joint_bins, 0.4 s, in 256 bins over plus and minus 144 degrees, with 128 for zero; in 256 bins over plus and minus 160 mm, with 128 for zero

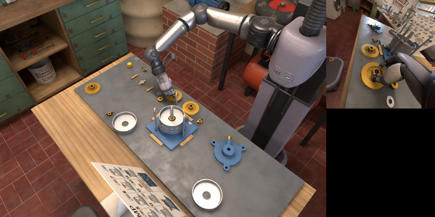R joints 85 84 78 85 -43 -71 -63, 398 -333 902, -30 24 -93, 56 83 4, 8, tips 13 24 104, 14 52 105, 5 37 54, -8 35 48. Torso joints 783. Base. Camera 937 213 1755, -41 -47 -78, -73 68 -3

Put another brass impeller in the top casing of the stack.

136 132 133 133 125 123 142 0 127 124 129 127 132 130 128 127 131 128 128 129 128 128 128 128
